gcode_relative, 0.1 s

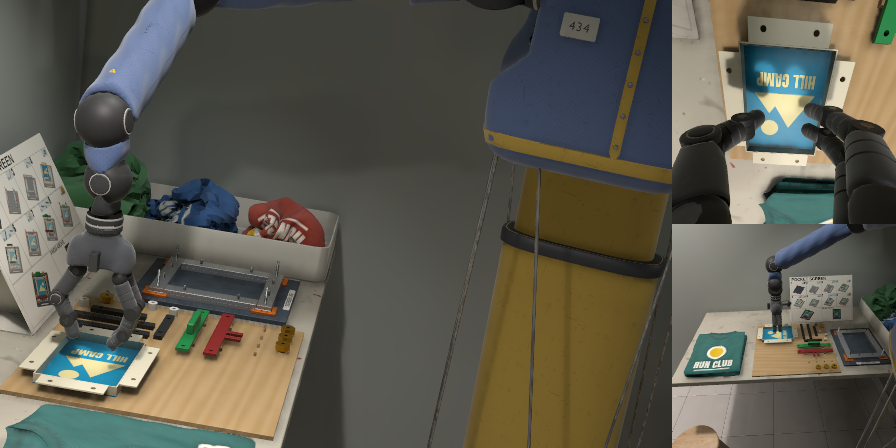R 615 -671 74, 0 0 -100, -31 95 0, 50, tips 0 -37 176, 15 35 178, -15 36 178. Camera 2032 233 803, -90 -33 -28, -38 92 15

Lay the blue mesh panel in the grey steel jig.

G91 G1 X0.0 Y-0.1 Z0.0 A0.0 B0.0 C0.0 S64.3
M100 (thumb) 0.0 -12.9 3.0
M100 (index) 0.0 12.9 2.1
M100 (middle) 0.0 13.2 2.1
